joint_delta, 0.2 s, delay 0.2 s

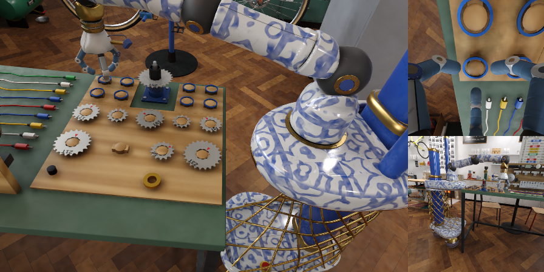R joints 19 72 -33 32 32 81 -85, 640 -297 894, 0 1 -100, 65 76 1, 48, tips 0 -32 133, 27 15 132, -27 16 132. Torso joints 531. Base. Camera 460 484 1401, -15 -69 -71, -99 13 8

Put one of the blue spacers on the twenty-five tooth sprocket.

R499510504511500479497500t500500500i500500500m500500500
